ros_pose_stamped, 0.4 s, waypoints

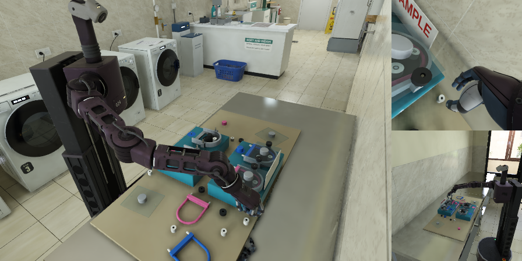R 667 -370 80, 0 1 -100, 98 -18 0, 30, tips 13 18 105, 20 60 106, 5 61 105, -9 34 56, -18 32 50. Base. Camera 605 -854 691, -15 82 -55, 99 15 -5
pose: {position: {x: 0.6674, y: -0.3704, z: 0.0800}, orientation: {x: -0.767, y: -0.642, z: -0.001, w: 0.003}}
gripper: {position: 0.0298}
thumb: {thumb_x: 0.0129, thumb_y: 0.0181, thumb_z: 0.1045}
index: {index_x: 0.0203, index_y: 0.0603, index_z: 0.1058}
middle: {middle_x: 0.0053, middle_y: 0.0608, middle_z: 0.1051}
ring: {ring_x: -0.0087, ring_y: 0.0337, ring_z: 0.0560}
little: {little_x: -0.0181, little_y: 0.0324, little_z: 0.0503}
base: {forward: 0.0000, left: 0.0000, turn_left: 0.000}

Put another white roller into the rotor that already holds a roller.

pose: {position: {x: 0.6677, y: -0.3696, z: 0.0555}, orientation: {x: -0.766, y: -0.642, z: 0.000, w: 0.000}}
thumb: {thumb_x: 0.0130, thumb_y: 0.0180, thumb_z: 0.1045}
middle: {middle_x: 0.0048, middle_y: 0.0613, middle_z: 0.1051}
ring: {ring_x: -0.0087, ring_y: 0.0338, ring_z: 0.0559}
little: {little_x: -0.0179, little_y: 0.0323, little_z: 0.0504}
base: {forward: 0.0001, left: 0.0001, turn_left: 0.000}
